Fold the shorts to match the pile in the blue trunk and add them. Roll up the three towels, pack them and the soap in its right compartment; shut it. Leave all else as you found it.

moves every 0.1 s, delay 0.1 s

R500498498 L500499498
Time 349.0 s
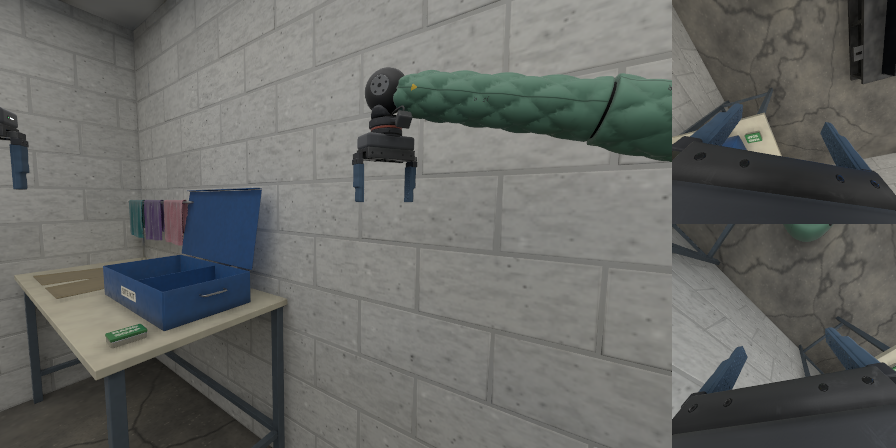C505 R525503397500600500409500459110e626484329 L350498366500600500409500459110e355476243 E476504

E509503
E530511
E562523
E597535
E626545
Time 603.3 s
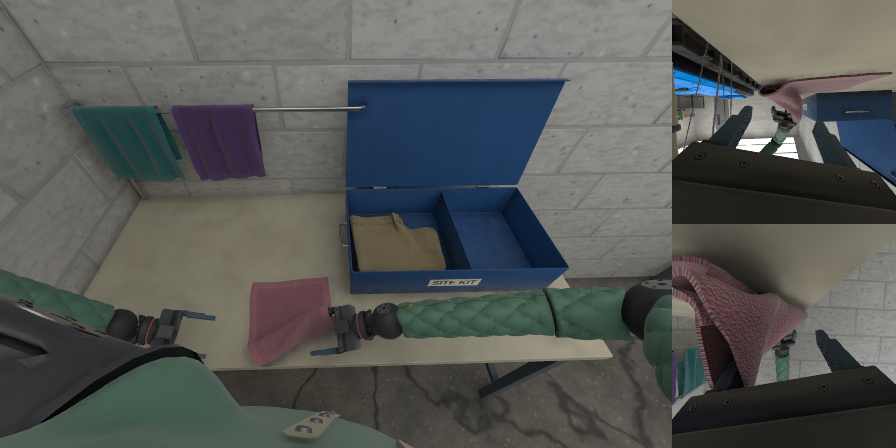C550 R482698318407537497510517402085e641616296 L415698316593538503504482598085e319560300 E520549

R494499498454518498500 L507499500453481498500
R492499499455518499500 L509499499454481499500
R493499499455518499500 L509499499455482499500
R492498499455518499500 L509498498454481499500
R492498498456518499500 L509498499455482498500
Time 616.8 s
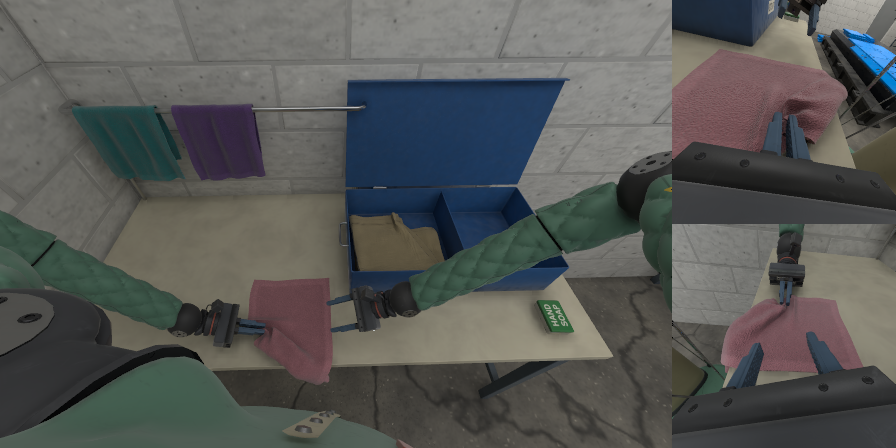C550 R496693329410544497483473595058e626573326 L447712327593538502501503400008e334582324 E520549

R500499498500500501497
hold
R501499499500500500495 L500504500501500502527
L500503500
L500501500
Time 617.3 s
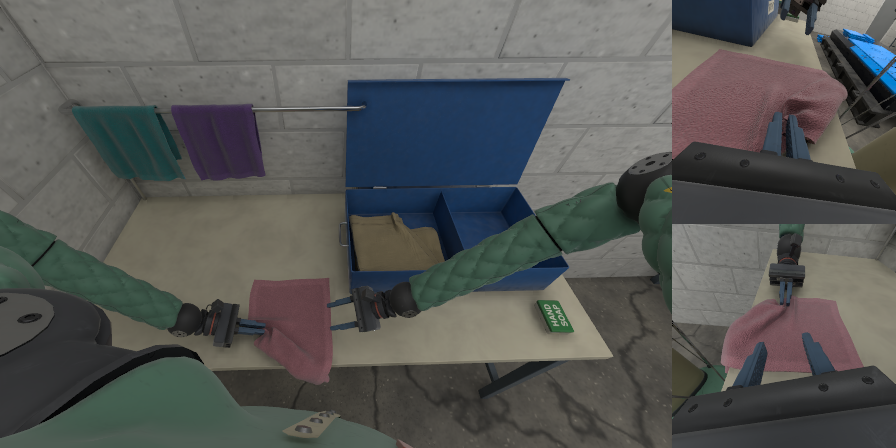C550 R496693329410544497483473595050e626573326 L447712327593537502501503400015e334582324 E520549

hold
L500501497
hold
R500498498501500500490 L500501497501500501504
R497496493509496501500 L493491497502501501500e497491499
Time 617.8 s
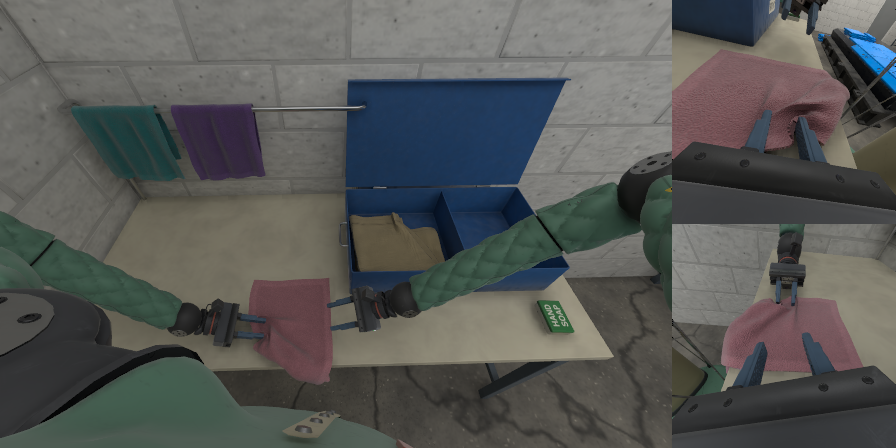C550 R496693328410544497483473595050e626573325 L447712327592538503502503400038e334581323 E520549

R492493486520491503500 L482478497505502502500e490477492
R490492483530486504500 L476469498511504502500
R490494485535484504500 L477466497518507501500
R490496489538483504500 L481469498525511500500e479479466
R490498492538483503500 L485476500531514501500
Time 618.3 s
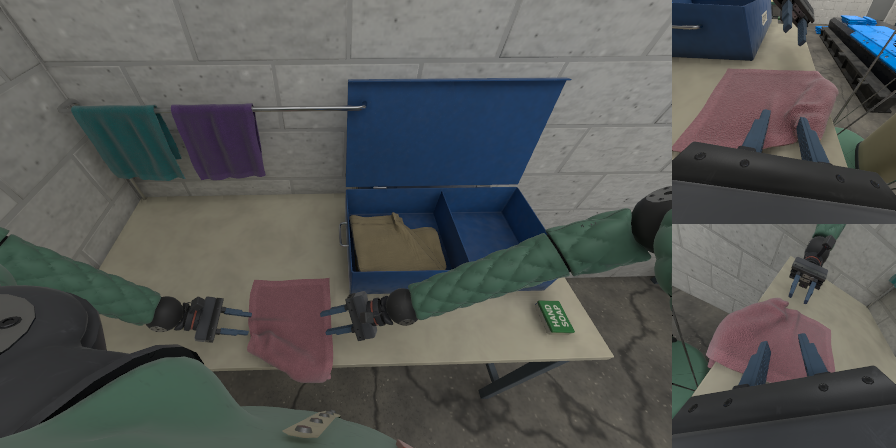C550 R491691323409541497468434568040e634583318 L437700326592539503494522403038e326570314 E520549

R491499494538484502500 L490483502536516501500
R493500496539484502500 L493486504540517501500
R495500497541483502500 L495489504542518501500
R496499498541482502500 L496491502542518501500
R497499498542482502500 L498493502543518501500
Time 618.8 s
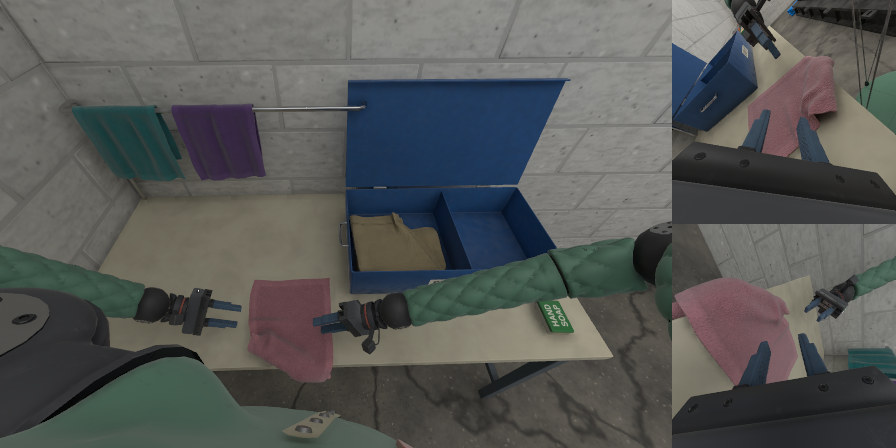C550 R487691321408539497461408497040e639595310 L433692329592539503469577444038e321563303 E520549

R497498498542482501500 L499496501544519501500
R497498498542483501500 L500498502545519502500
R497498499543482501500 L500499502545519502500
R498499500543482502500 L501499502545519501500
R498499500541483501500 L501499501544519501500
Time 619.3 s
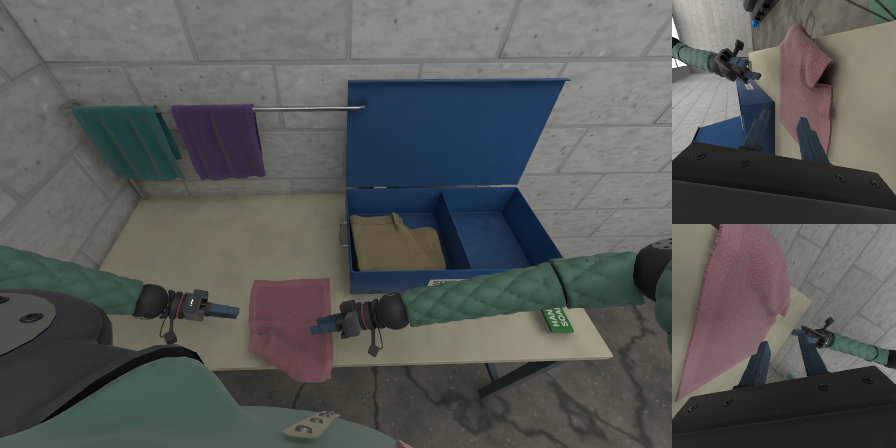C550 R485690321408539497476439424040e641601306 L432691330592539503461588526038e320562302 E520549

R498498500542483501500 L501499501545519502500
R498497500542482501500 L501498501545519502500
R499498500542482501500 L501499501544519502500
R499498500542482501500 L501499501544519502500
R499498500542482501500 L501499501545519502500
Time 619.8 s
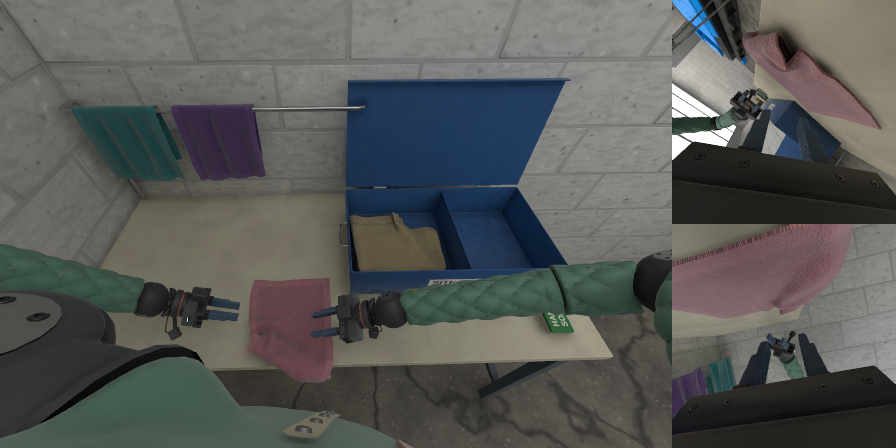C550 R484690322408540497507509401040e642605303 L432691331592540503481538590038e320562302 E520549

R499498501542482501500 L502498501545519501500
R499497501541482501500 L502499501544519501500
R499497501541482501500 L501499501544519502500
R498498501542482501500e500513492 L501499502545519502500
R499498502543482501500 L502499501545520502500
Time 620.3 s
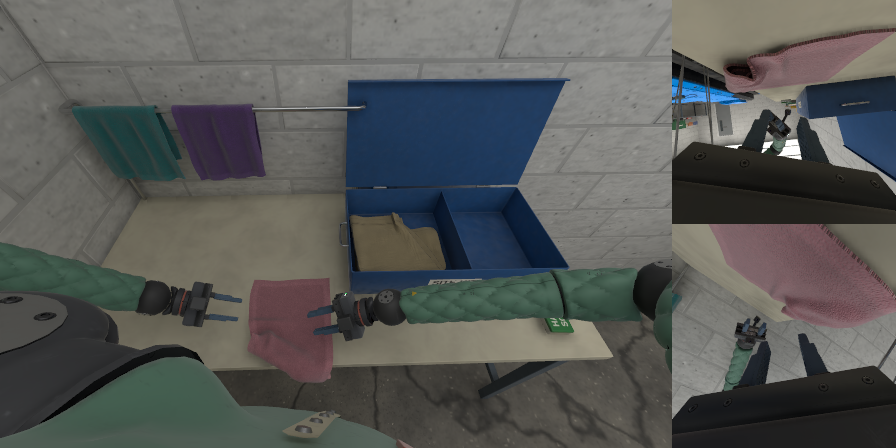C550 R483689323409540497534573441040e643608301 L433691333592540503514461591038e320563303 E520549

R499497502542482501500 L502499501545520502500
R499497503541481501500 L502498502544519502500
R499498503542481500500 L502498503545520502500
R499497503541482500500 L502499503544520502500
R498497504541482500500 L502499503544520502500
